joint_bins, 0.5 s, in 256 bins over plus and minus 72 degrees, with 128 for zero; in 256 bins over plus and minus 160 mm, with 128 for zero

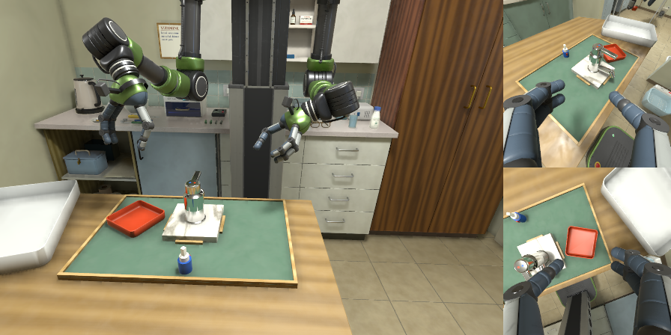R joints 22 1 120 40 -106 95, 486 -316 1108, 23 -13 -96, -28 -96 6, 69, tips 0 -44 145, 12 43 147, -12 43 147. L joints 0 -14 112 65 -102 27, 421 29 1069, 48 -66 -57, -81 -58 0, 65, tips 0 41 146, 12 -40 147, -12 -40 147. Torso joints 816. Base. Camera 1117 4 1343, -90 -2 -43, -3 100 2

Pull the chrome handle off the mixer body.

120 133 120 127 126 133 141 128 128 128 128 128 128 128 128 128 126 139 112 130 126 126 84 128 118 129 128 138 128 128 138 128 128 128 128 128
